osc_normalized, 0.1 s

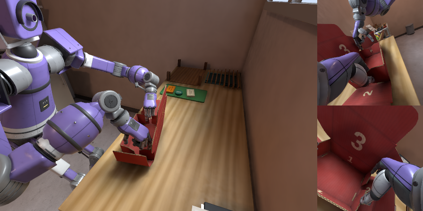R 529 -101 913, -15 0 -99, 99 0 -15, 54, tips 15 0 125, 15 95 125, 6 43 74, -10 40 66. L 510 109 863, -4 -28 -96, -26 93 -26, 0, tips 15 -40 124, 17 -52 125, 7 -44 63, -10 -43 56. Base. Camera 691 -450 1372, -16 79 -59, 98 19 -2

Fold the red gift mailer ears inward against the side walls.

[0.000, 0.000, 0.000, 0.000, 0.000, 0.000, -0.13, 0.000, 0.000, 0.000, 0.000, 0.000, 0.000, 0.000, 0.000, 0.000, 0.000, 0.000, 0.000, 0.001, 0.002, -0.002, 0.000, 0.000, 0.000, 1.00, 0.000, 0.000, 0.000, 0.000, 0.000, 0.000, 0.000, 0.000, 0.000, 0.000, 0.000, 0.000, 0.000, 0.000, 0.000]
